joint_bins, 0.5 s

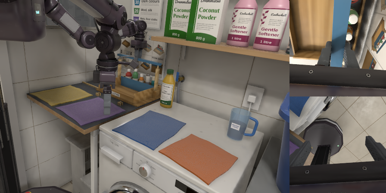R joints 95 57 -111 121 -74 -6 153, 384 -222 1044, 0 0 -100, 0 -100 0, 110. L joints 43 14 23 64 -17 -109 119, 599 449 1083, 0 0 -100, 77 64 0, 23. Torso joints 900. Base. Camera 367 -879 1321, 21 91 -35, 98 -19 8

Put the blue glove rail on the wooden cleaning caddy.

128 128 128 128 128 128 128 255 126 128 128 126 129 131 128 0 128 128 128 128
